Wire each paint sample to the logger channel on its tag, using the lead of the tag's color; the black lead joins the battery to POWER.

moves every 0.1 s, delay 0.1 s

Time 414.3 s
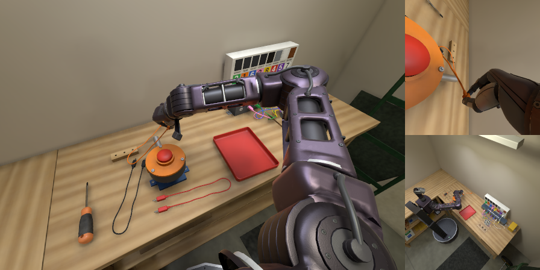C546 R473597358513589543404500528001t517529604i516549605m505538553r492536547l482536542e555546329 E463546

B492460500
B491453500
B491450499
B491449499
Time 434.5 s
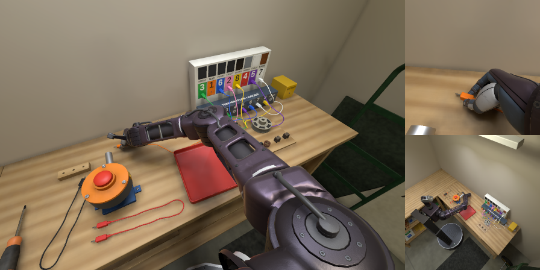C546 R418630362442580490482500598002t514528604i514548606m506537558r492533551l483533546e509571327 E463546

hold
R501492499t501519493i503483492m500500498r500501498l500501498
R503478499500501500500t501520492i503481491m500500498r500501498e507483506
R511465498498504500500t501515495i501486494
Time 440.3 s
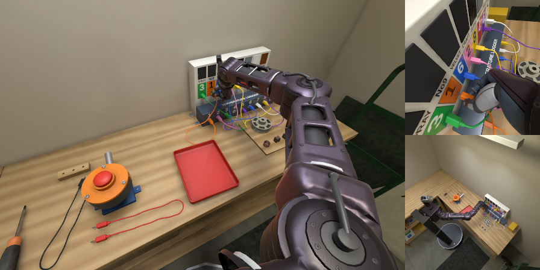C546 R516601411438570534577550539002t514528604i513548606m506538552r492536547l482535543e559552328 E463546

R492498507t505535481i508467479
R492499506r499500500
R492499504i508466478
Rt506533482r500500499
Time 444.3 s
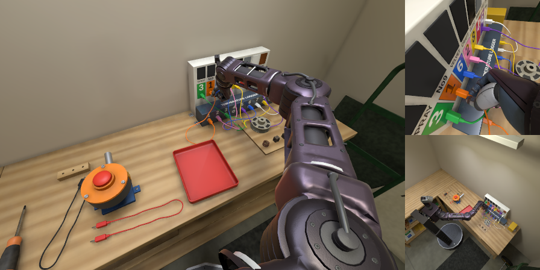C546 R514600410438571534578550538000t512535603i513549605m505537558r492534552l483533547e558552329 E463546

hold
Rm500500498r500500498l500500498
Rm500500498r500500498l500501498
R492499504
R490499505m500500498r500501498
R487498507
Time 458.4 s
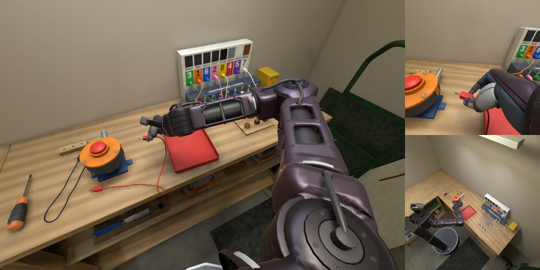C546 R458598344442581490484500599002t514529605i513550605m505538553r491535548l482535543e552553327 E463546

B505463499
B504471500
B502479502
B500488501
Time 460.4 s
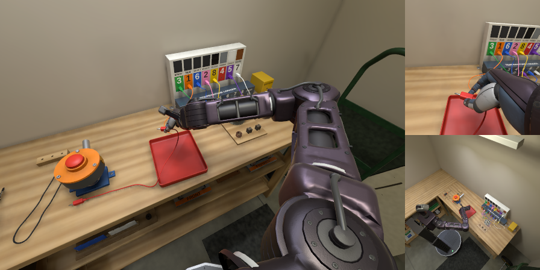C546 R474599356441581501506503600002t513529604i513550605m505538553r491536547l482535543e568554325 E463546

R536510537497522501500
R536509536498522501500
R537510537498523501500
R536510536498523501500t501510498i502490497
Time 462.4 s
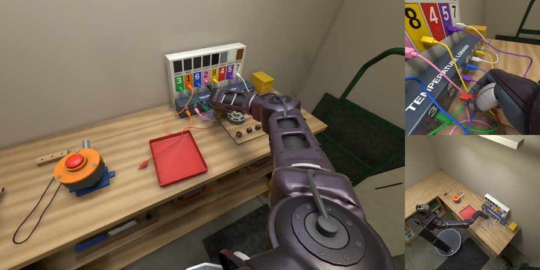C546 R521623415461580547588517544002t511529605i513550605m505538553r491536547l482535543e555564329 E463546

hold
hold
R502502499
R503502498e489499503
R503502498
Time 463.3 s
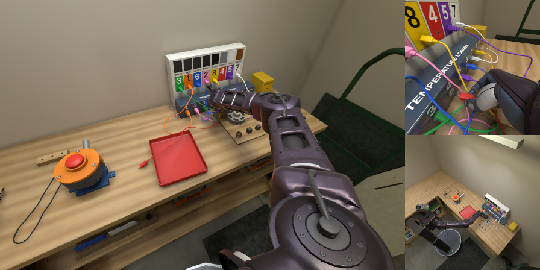C546 R521624415461580547588517544002t512529605i513550605m505538553r491536547l482535543e554563329 E463546

R499501501501509501500
R499501502
R500501502
R501500502
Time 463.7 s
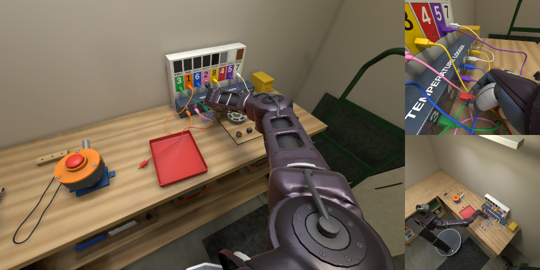C546 R521624416466579552592517534002t512529605i513550605m505538553r491536547l482535543e551564330 E463546

R500500501
R500501501
R501501500
hold
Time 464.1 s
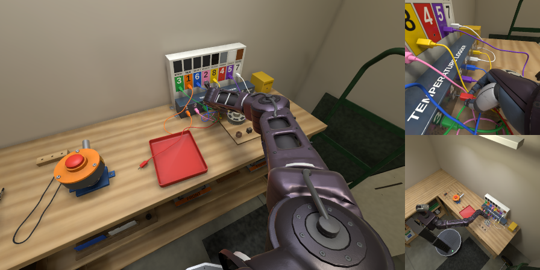C546 R520624417466579552592517534002t512529605i513550605m505538553r491536547l482535543e549565330 E463546

hold
R501501500
R500501501
hold
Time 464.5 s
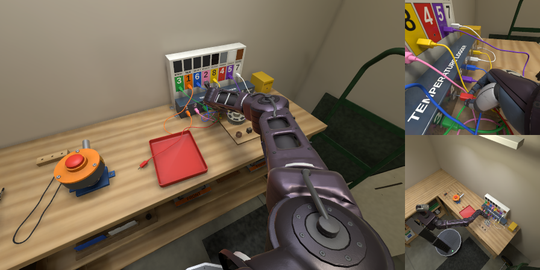C546 R520624417466579552592517534002t512529605i513550605m505538553r491536547l482535543e548565330 E463546

hold
Rt503513496i502489496
Rt503515495i502487495
Rt503516495i503485495
Rt503518494i503484494
Rt503520492i503482492
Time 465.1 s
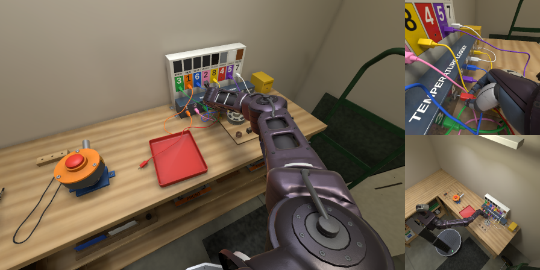C546 R520624418466579552592517534001t511530604i513550605m505538553r491536547l482535543e548565330 E463546

Ri503480492
Rt503517493i502483493
Rt503511496i502489496
R501501500
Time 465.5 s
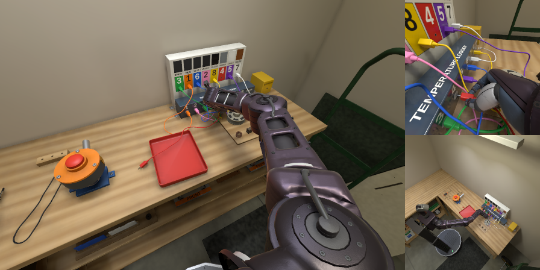C546 R520624418466579552592517534001t511530604i513550605m505538553r491536547l482535543e548565330 E463546

R497500503t504517494i503484494
R493499505t504520493i503481493
R492499505t505523490i504478490
R494501504t506525488i505474487
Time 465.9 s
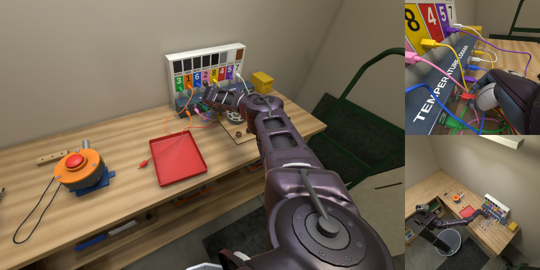C546 R518623419466579552592517534001t509531604i513551606m505538553r491536547l482535543e545565331 E463546

R496501502t507528486i506470484
R496501501t508530484i507467482
Rt509532482i508465479
hold
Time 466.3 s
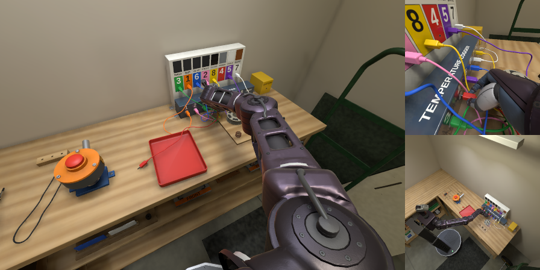C546 R517623420467579552593517534000t508533603i513551606m505538553r491536547l482535543e542566331 E463546

hold
R499501500t509532481
R501501500
R502502499
R502502498
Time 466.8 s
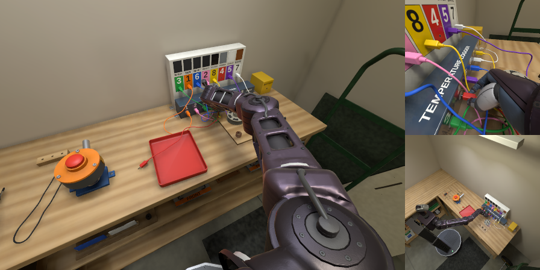C546 R518623420467579552593517534000t508533603i513551606m505538553r491536547l482535543e543566331 E463546

hold
hold
Rt509532482
R502501498t507524488i506472486m500500502r500500501l500500501
Rt505506497i502489495m500499504r500499503l500499502
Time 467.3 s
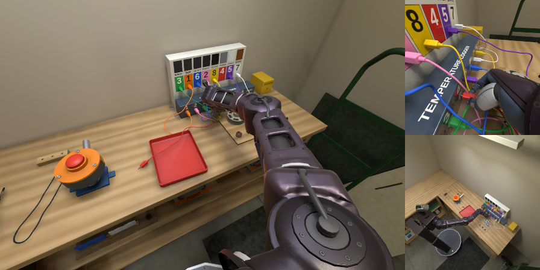C546 R518623420466579552592517534000t509533603i513551606m505538553r491536547l482535543e544566331 E463546

R503501498t504493500i500502499m500498507r501497506l501498506
R504502495t504492501i500504500m500499507r500498507l500499504
R505502492t503493501i499505501l500500502
R507502489t501496501l500500501
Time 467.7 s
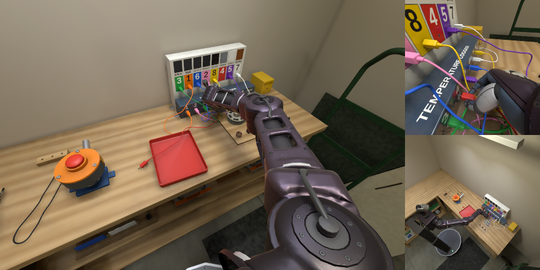C546 R519623419466579552592517534005t512527604i513553605m505536559r492533553l482533548e546565330 E463546

R508502489t500499500i500501500m500500502
Rt499501500l500500501
Ri500499500l501500501
R501501498
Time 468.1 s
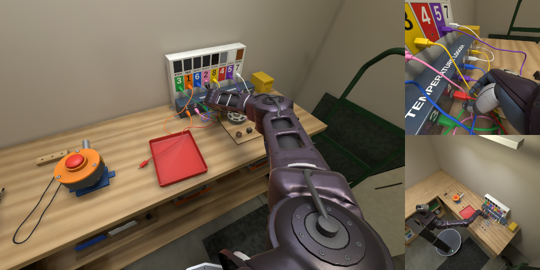C546 R520624416466579552592517534009t513523605i513555605m505536562r491534555l482533549e551565330 E463546

hold
Rl500500501
hold
R502501499t500505500i500494500
hold
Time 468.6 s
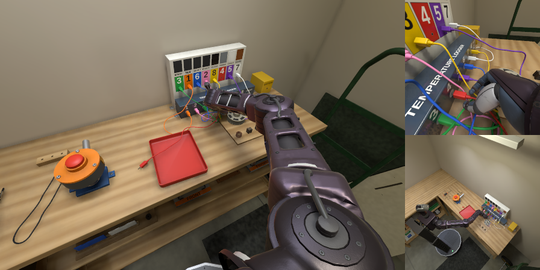C546 R520624415466579552592517534008t512524605i513554606m505536563r491534555l482533550e551565329 E463546

Rt500505500i501493500
Rt500505500i501494500
Rt500505500i501494500
Rt500505500i501493499
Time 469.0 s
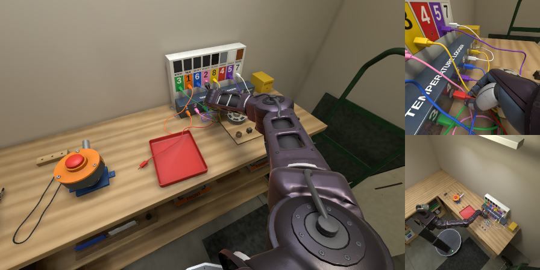C546 R520624415466579552592517534000t512530605i513547606m505536563r491534555l482533550e551565329 E463546

Rt501506498i501492497m500500499
Rt501513496i502486495m500500498r500500498l500500498
Rt502519493i503481492m500500497l501500498
Rt502519493i504480492m500500497r500500497
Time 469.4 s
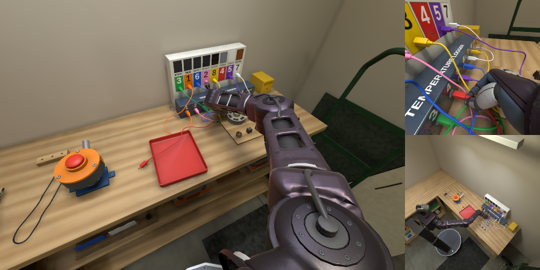C546 R520624415466579552592517534000t512531605i514545606m505536562r491534555l482533550e551565329 E463546

Rm500500497l501500498
Rt503515494i503484493m500500497r500500498
Rt502510496i502490496r500500498l500500498
Rt502510497m500500497r500500498l500500498
Rr500500498
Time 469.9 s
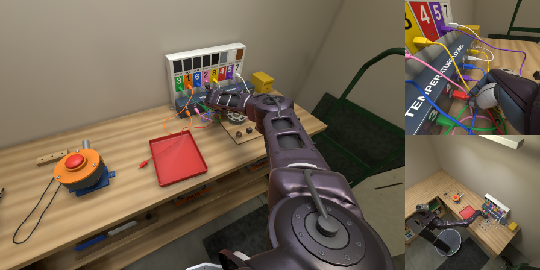C546 R521624415466579552592517534000t511532605i514543605m505536557r492533551l482533546e551565329 E463546

Rm500500498r500501498l500501498
R499500501
R496500504
R493499506t502511497m500501499r500501499l500501499
R490500507t503513496i502486495
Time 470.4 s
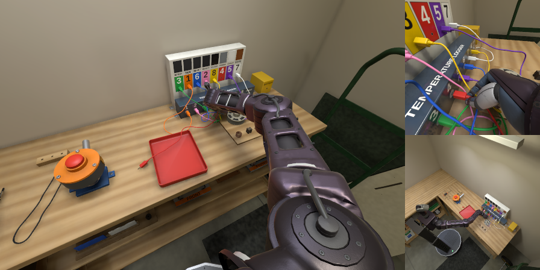C546 R520624416467579552593517534000t510532605i514544606m506536554r492534549l482534544e550565330 E463546

R490500507t504514495i503484494m500501499r500501499
R491501507t505514494i503481492m500501499r500501499
Rt505516494i504479491
Rt506517493i505477490
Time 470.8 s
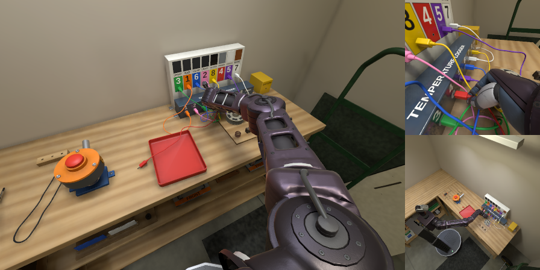C546 R519624418467579552593517533000t509535604i513546606m505538553r492535548l482535543e546566331 E463546

hold
hold
hold
R490500507
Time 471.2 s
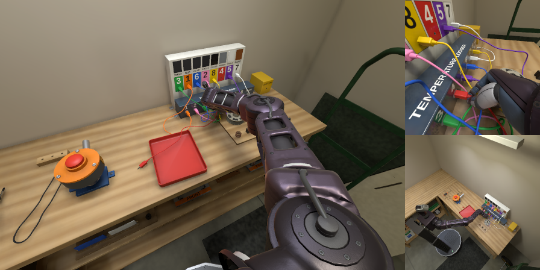C546 R518624418467579551593517533000t509535604i513546606m505538553r492536548l482535543e545566331 E463546

R487501510
hold
hold
hold
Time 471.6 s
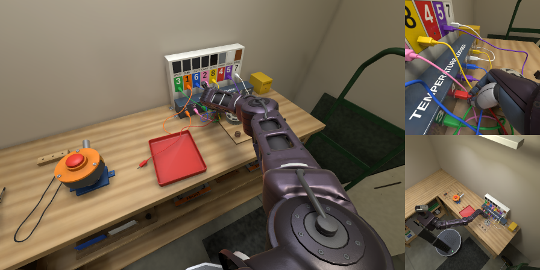C546 R518624419468580551593516532000t508535604i513546606m505538553r492536548l482535543e542567332 E463546

R487501510
R485500511
hold
R486501511
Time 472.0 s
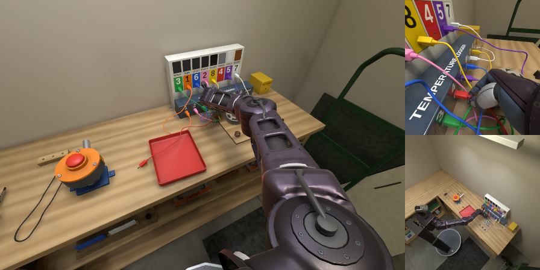C545 R517624420469580551593516532000t508535604i513546606m505538553r492536548l482535543e540568333 E463546

R493501507
R499500502
R501500500e505494502
R501500500
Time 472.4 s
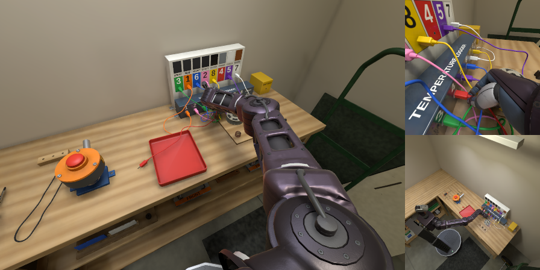C546 R519624419468579551593517533000t509535604i513545606m505538553r492536548l482535543e544567332 E463546

R500499500
hold
hold
R500500500t505517493i504479490
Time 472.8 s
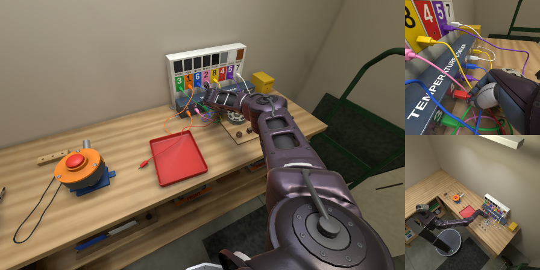C546 R520624417467579552593517534000t509535604i514545606m505538553r492536548l482535543e548565330 E463546

R501501500t504510496i502486495m500499502r500500501l500500501
Rt503497499i500501499m500498506r500498503l501498503
R501500498t503489500i499512499m500499506r500499504l501498506
R503492494t503489500i499514499m500500505
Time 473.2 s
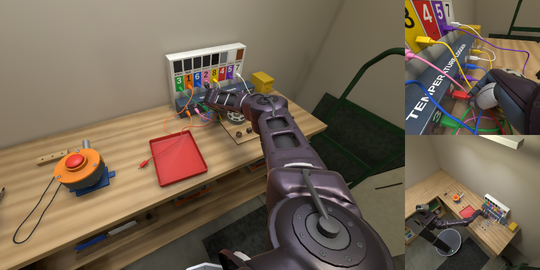C546 R520624417466579552592517534000t510532604i514544606m505537555r492535549l482534544e548565330 E463546

R506483488t502490501i499515498m500500504r500500502
R503475483500499500500t500496500i499508499r500500502
R494472481499497500500t500499500i500501500l500500501
R479477479499495500500i500498501r500500502
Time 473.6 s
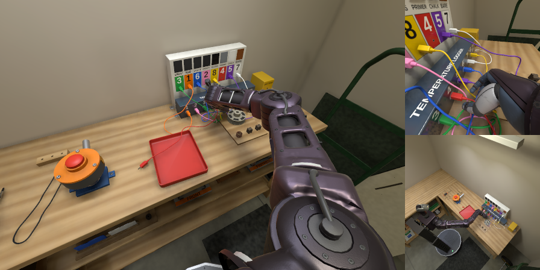C546 R521618413466579552592517535014t513521604i513559604m506536561r492534553l482533549e556561329 E463546

R468486478499494500500
R466501479499494500500
R470512483499495500500r500500501e477504505
R479518492e474506505
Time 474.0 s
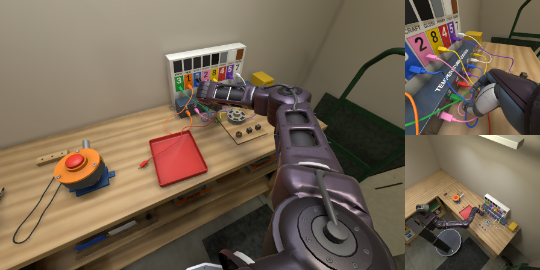C546 R509612404463579548589517541013t513521604i513557605m506536562r492534554l482533550e557558329 E463546

R488516501500498501500
R495511504
hold
hold
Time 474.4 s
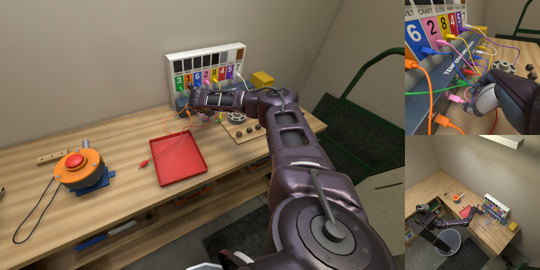C546 R502617403460579546588518544013t513521604i513557605m506536562r492534555l482533550e552560330 E463546

hold
R502501499
hold
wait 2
R499507502
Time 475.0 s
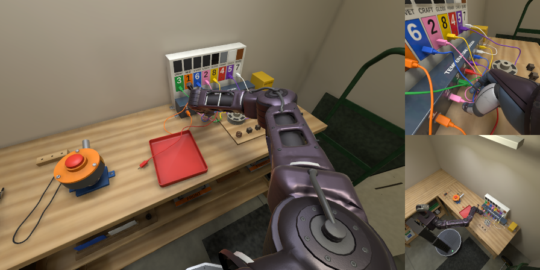C546 R502618403460579546588518544013t513521604i513557605m506536562r492534555l482533550e552560330 E463546

R497512505
R496514505
R496512504
R498509503
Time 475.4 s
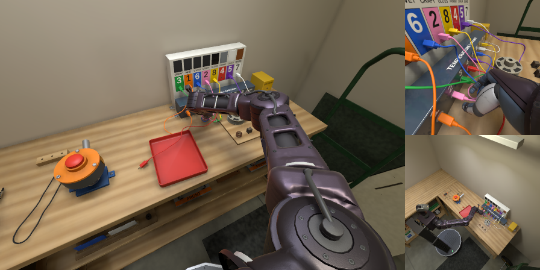C546 R500622405460579546588518544013t513521604i513557605m506536562r492534555l482533550e548562330 E463546

R499505501500500500500
R501502500
hold
hold
hold
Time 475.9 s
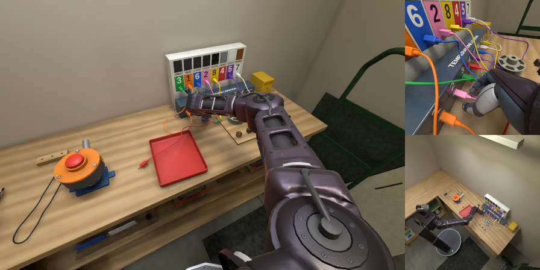C546 R499624406461579546588518544013t513521604i513557605m506536562r492534555l482533550e546564331 E463546

Rt500504500i500495500
hold
Rt500504500i500495500
Rt500504500i501495500
Rt500504500i501495500
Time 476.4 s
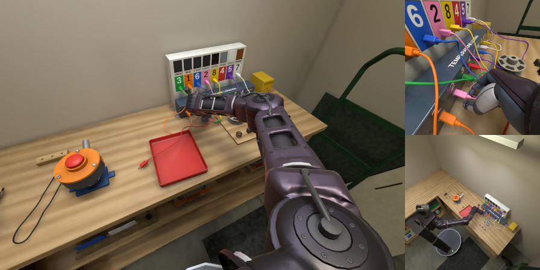C546 R499624406461579546588518544006t513525604i513552605m506536562r492534555l482533550e546564331 E463546

Rt500504500i501495500
R502501499t500504500i500499500
Rt500504500
Rt500504500
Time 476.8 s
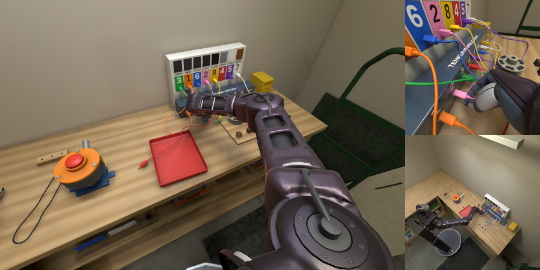C546 R499624406461579546588518544000t513530605i514549606m506536562r492534555l482533550e546564331 E463546

Rt500503499i501494498
Rt501507497i502489496m500500498r500500498l500500498
Ri501490497m500500497
Rr500500498l501500498
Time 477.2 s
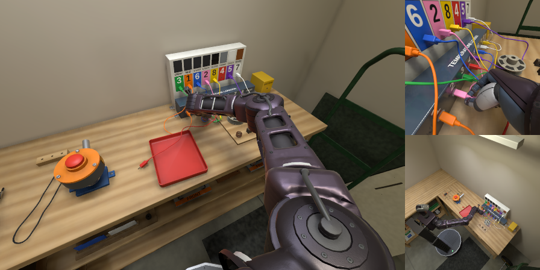C546 R499624406461579546588518544000t513531604i514546605m506536561r492534554l482533549e546564331 E463546

Rm500500497r500500498l501500498
Rr500500498
Rm500500497r500500498l500500498
hold
Rm500500497r500500498l500500498
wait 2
R500500501m500501499r499501498l500501499
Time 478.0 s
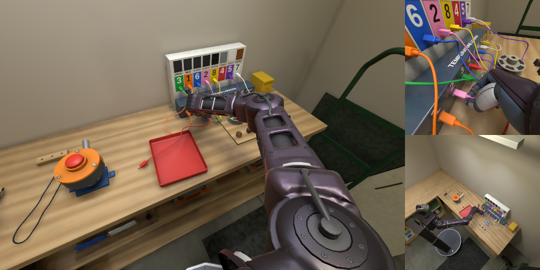C546 R499624406461579546588518544000t513531604i514546605m506537555r492534550l482533545e546564331 E463546

R497500504
R495499506t501507498i502492497
R493499507t501509497i502490496r500501499l500501499
R493499507t502511496i502488495m500500499
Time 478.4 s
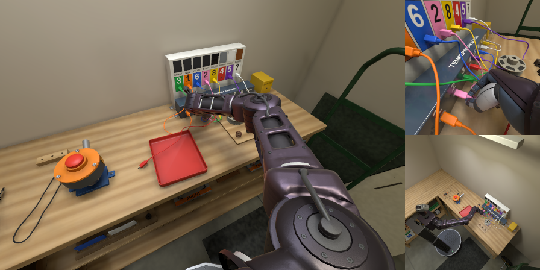C546 R499624408461580546588518544000t512531604i514546605m506538554r491535548l482534544e543564331 E463546

Rt503512496i503486495r500501499
R494500507t503514495i503484494
Rt503515494i503483492
Rt503516494i502482492
